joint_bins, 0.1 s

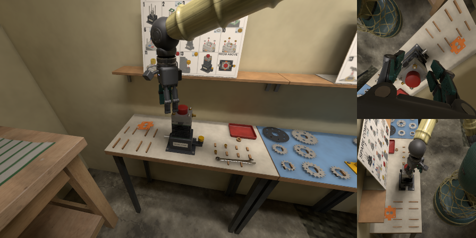R joints 150 15 51 105 -34 -70 126, 606 51 254, 0 1 -100, 93 37 0, 65. Torso joints 443. Camera 139 2 509, 82 2 -57, 2 -100 0

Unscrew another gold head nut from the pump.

128 128 128 128 128 128 128 149 128
